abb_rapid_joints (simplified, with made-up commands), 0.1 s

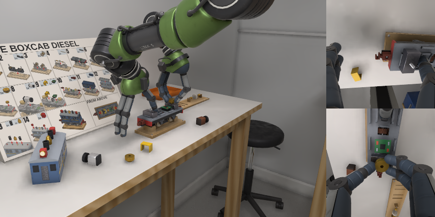R joints -19 33 42 7 -111 11, 551 -49 88, 6 1 -100, 99 14 6, 14, tips 0 -16 144, 12 15 145, -12 15 146. L joints -2 19 56 49 -80 79, 558 105 56, 0 -14 -99, -3 -99 14, 126, tips 0 75 145, 12 -74 147, -12 -74 147. Torso joints 843. Base. Camera 26 689 351, 58 -76 -31, -79 -61 2
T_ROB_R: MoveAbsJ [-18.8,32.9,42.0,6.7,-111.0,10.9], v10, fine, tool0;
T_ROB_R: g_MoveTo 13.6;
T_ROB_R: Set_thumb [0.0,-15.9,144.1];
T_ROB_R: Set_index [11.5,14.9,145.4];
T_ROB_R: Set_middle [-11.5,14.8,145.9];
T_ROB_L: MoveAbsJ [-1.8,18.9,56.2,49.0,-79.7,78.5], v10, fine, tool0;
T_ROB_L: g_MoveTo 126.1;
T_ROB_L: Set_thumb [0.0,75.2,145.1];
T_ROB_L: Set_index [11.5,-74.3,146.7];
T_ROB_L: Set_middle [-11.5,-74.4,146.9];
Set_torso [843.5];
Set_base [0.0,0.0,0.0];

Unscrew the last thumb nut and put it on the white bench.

T_ROB_R: MoveAbsJ [-22.4,32.4,42.9,-13.7,-110.1,-22.1], v1000, fine, tool0;
T_ROB_R: g_MoveTo 0.0;
T_ROB_R: Set_thumb [0.0,-2.4,138.4];
T_ROB_R: Set_index [11.5,4.7,141.5];
T_ROB_R: Set_middle [-11.5,4.6,142.0];
T_ROB_L: MoveAbsJ [-2.5,18.9,55.8,47.2,-78.7,79.3], v80, fine, tool0;
T_ROB_L: g_MoveTo 117.5;
T_ROB_L: Set_thumb [0.0,62.9,150.4];
T_ROB_L: Set_index [11.5,-74.2,146.8];
T_ROB_L: Set_middle [-11.5,-73.4,147.2];
Set_base [-0.1,0.0,0.0];
